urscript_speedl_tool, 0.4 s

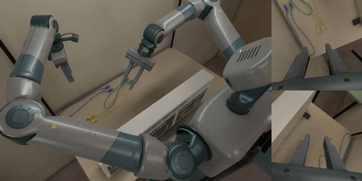R -43 611 526, -45 82 -36, -85 -28 44, 36. L -311 572 551, 1 100 6, 39 5 -92, 46. Base. Camera 997, 0 78 63, 100 0 0

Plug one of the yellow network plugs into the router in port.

speedl(in_tool([0.040, 0.020, 0.138, -0.25, 0.17, 0.49]), a=5) # right
rq_move(183) # right
speedl(in_tool([-0.001, 0.001, 0.015, 0.03, 0.00, -0.72]), a=5) # left
rq_move(163) # left
set_base([0.000, 0.000, 0.000])
